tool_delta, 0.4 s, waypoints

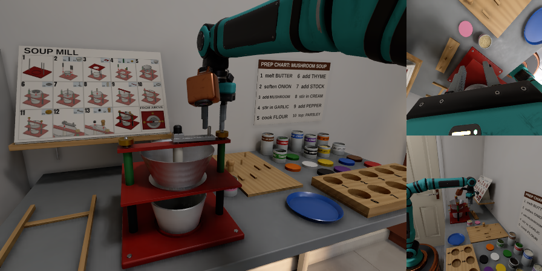R 31 136 617, 0 100 -1, 94 0 -34, 39. Base. Camera 353, 0 26 97, 100 -1 0

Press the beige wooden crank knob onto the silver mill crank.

R650522584500501491500 B500500500
